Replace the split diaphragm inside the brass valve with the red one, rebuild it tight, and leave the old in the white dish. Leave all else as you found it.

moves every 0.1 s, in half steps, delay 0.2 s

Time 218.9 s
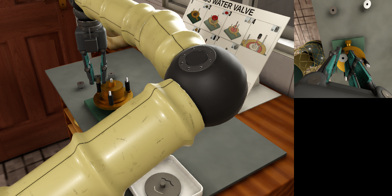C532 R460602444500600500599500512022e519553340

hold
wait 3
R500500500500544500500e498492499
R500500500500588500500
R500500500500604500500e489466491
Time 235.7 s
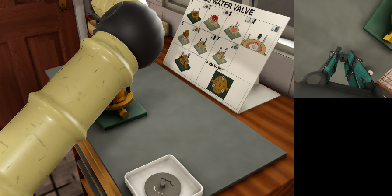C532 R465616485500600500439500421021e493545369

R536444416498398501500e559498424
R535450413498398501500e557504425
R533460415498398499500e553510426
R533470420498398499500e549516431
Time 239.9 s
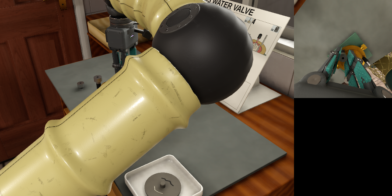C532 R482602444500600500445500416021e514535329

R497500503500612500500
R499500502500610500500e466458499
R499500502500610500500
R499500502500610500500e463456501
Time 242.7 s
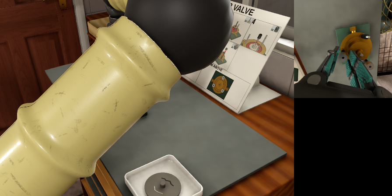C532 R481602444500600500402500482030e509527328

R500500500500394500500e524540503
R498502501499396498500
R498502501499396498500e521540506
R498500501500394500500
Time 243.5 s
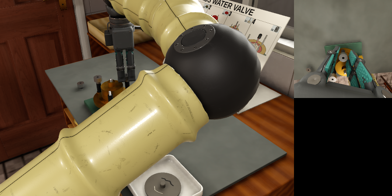C532 R481601444500600500522500402030e519544330

R500502500500394500500e512532507
R498500501500396500500
R498500501500398500481e510530507
R498500501499428498500
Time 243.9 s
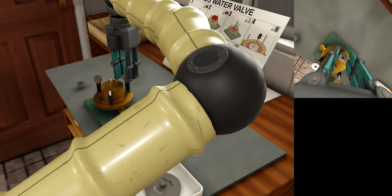C532 R481602444500600500585500447030e522551331

R500502500500470500500
R498500501500494500500
hold
hold
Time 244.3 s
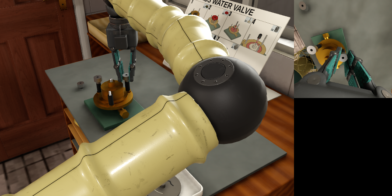C532 R481602444500600500600500496020e523555332

R500500500500544500500e497492497
R500500500500588500500
R498500501500606500500e490472495
R498500501500606500500
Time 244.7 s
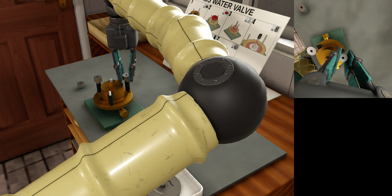C532 R481602444500600500599500483020e523554332

R498500501500606500500e488470495
R498500501500606500500
R500500500500604500500e486470496
R498500501500604500500
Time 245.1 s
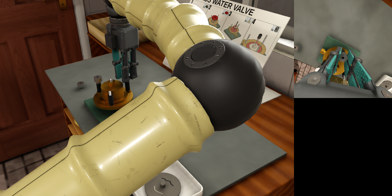C532 R481602444500600500557500418020e520547330

R498500501500606500500e484468494
R498500501500606500500
R498500501501606502500e482466495
R498500501500606500500
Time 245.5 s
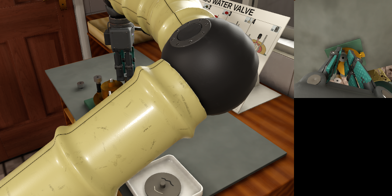C532 R481602444500600500482500402020e517540329

R498500501500606500500e479464498
R498500501500608500500
R498500501500610500500e472460498
R498500501500610500500
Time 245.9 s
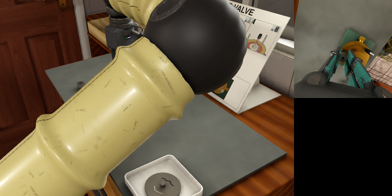C532 R481602444500600500417500444020e512532328

R498500501501610502500e466458499
R498500501500612500500
R498500501500612500500e459456502
R498500501500610500500
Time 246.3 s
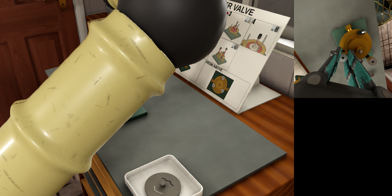C532 R481602444500600500403500523020e506523328

R498500501501610502500e454456505
R496500501500610500500
R496500501500610500500e445454510
R496500501500610500500
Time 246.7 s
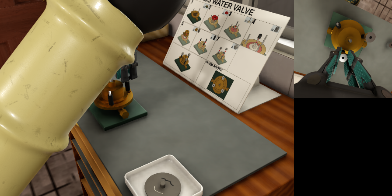C532 R482602444500600500452500588020e496513329

R496500501500612500500e437456512
R496500501500612500500
R497500503500568500514
R496500501500480500510e514508498
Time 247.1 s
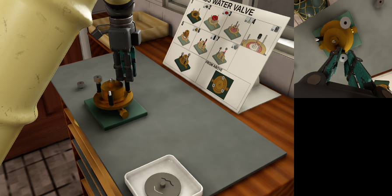C532 R482602444500600500533500594020e483503331

R498500501500414500500e559536487
R506500498500392500500
R502500499500388500500e566548489
R496498501499390498500e564550492
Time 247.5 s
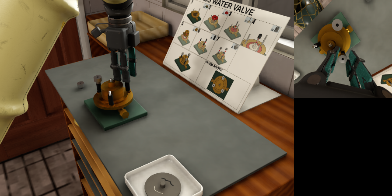C532 R481602444500600500533500594030e483503331

R500500500500390500500
R502502499500390500500e553548495
R500500500500390500500
R498500501500390500500e545548497
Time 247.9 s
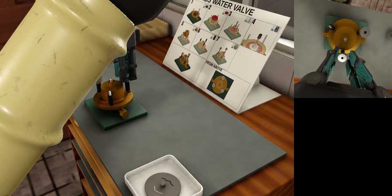C532 R481602444500600500452500588030e496513329

R498500501500390500500
R500502500500390500500e538548501
R498500501500390500500
R500500500500390500500e532546503
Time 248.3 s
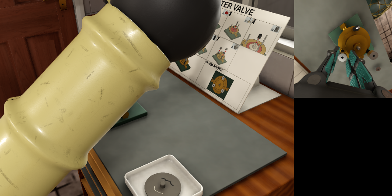C532 R481602444500600500403500524030e506523328

R500500500499390498500
R500502500499392498500e526542505
R498500501500394500500
R500502500500396500500e524540503
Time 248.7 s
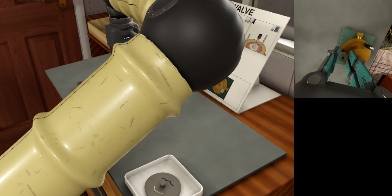C532 R481602444500600500417500444030e512532329

R500500500500396500500
R498500501500394500500e518538505
R498500501500394500500
R499502498500394500500e516536506
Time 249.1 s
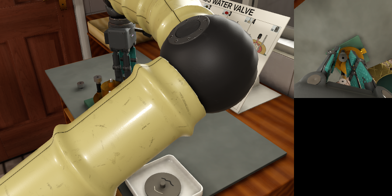C532 R481602444500600500482500402030e517541329

R500498500500394500500
R500500500500396500500e512532507
R498500501500396500500e512534507
R498502501500394500500
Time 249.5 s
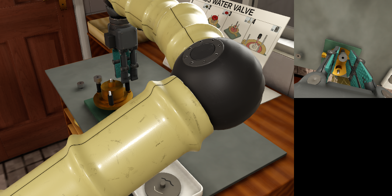C532 R481602444500600500558500418030e521548330

R500500500500398500482e510528505
R500500500499430498500
R498500501500470500500
hold
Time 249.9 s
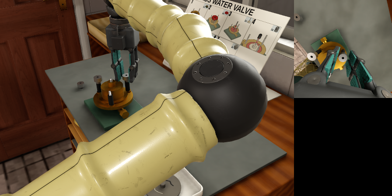C532 R481602444500600500598500483029e523555332

hold
R500500500500544500500e498492499
R500500500500588500500
R500500500500606500500e490472495
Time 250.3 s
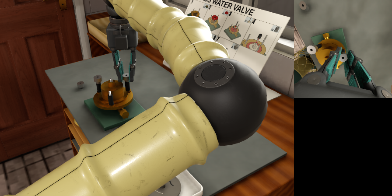C532 R481602444500600500600500496020e523555332

R500500500500606500500
R498500501500606500500e488470495
R498500501500606500500
R498500501500606500500e486468496
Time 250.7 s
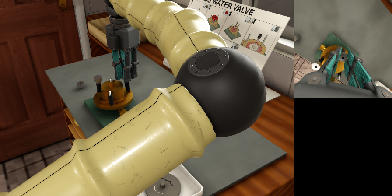C532 R481602444500600500573500431020e521550331

R498500501500606500500
R498500501500604500500e484468496
R498500501500606500500
R498500501500606500500e480466497
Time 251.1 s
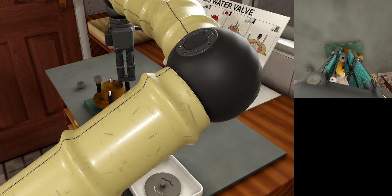C532 R481602444500600500501500400020e518543330

R498500501498606501500
R498500501498606501500e477464499
R498500501500608500500
R498500501500610500500e472460498
